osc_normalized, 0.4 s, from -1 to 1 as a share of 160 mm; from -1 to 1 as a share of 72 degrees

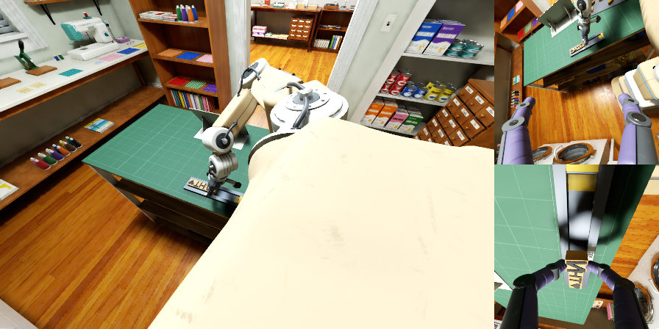R 296 -372 919, 36 -12 -93, 1 99 -12, 27, tips 0 -23 145, 0 21 145. L 289 45 1252, 25 -58 -77, -88 19 -43, 126, tips 0 75 146, 0 -74 147. Base. Head -70 50. Camera 41 -74 1506, 22 -60 -77, -94 -34 0

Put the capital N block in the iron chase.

[-0.003, 0.000, -0.012, -0.006, -0.002, 0.000, 0.81, 0.000, 0.000, 0.000, 0.000, 0.000, 0.000, 0.000, 0.000, 0.000, 0.000, 0.000, 0.000, -1.00, 0.000, 0.000, 0.000, 0.000, 0.000, 0.000, 0.000, 0.000, 0.000, 0.000, 0.000]
